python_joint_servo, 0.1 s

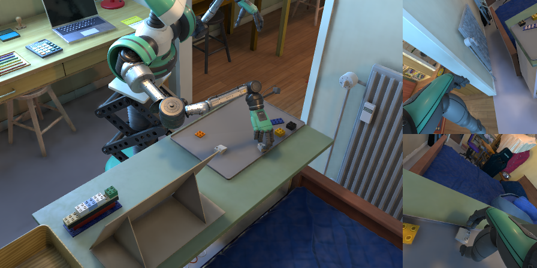R joints 82 32 -69 86 35 -100 89, 637 -190 44, -1 0 -100, 70 -71 0, 47, tips 15 16 124, 23 78 125, 6 77 125, -10 40 66, -21 39 60. L joints 6 55 55 129 74 -110 9, 362 436 211, 0 0 -100, -100 0 0, 96, tips 15 12 123, 21 -106 124, 4 -106 125, -13 -107 122, -28 -104 102. Torso joints 173. Base. Camera 876 -1442 1115, -29 71 -64, 92 38 1
right.servo_j([1.432, 0.566, -1.205, 1.500, 0.610, -1.738, 1.549])
right.gripper.move(0.047)
right.move_thumb(0.015, 0.016, 0.124)
right.move_index(0.023, 0.078, 0.125)
right.move_middle(0.006, 0.077, 0.125)
right.move_ring(-0.010, 0.040, 0.066)
right.move_little(-0.021, 0.039, 0.060)
left.servo_j([0.106, 0.959, 0.968, 2.258, 1.293, -1.921, 0.164])
left.gripper.move(0.096)
left.move_thumb(0.015, 0.012, 0.123)
left.move_index(0.021, -0.106, 0.124)
left.move_middle(0.004, -0.106, 0.125)
left.move_ring(-0.013, -0.107, 0.122)
left.move_little(-0.028, -0.104, 0.102)
torso.move(0.173)
base.move(0.000, 0.000, 0.000)

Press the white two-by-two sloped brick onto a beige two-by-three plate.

right.servo_j([1.416, 0.561, -1.211, 1.490, 0.596, -1.717, 1.556])
right.move_thumb(0.015, 0.015, 0.124)
right.move_middle(0.005, 0.078, 0.125)
right.move_ring(-0.010, 0.040, 0.065)
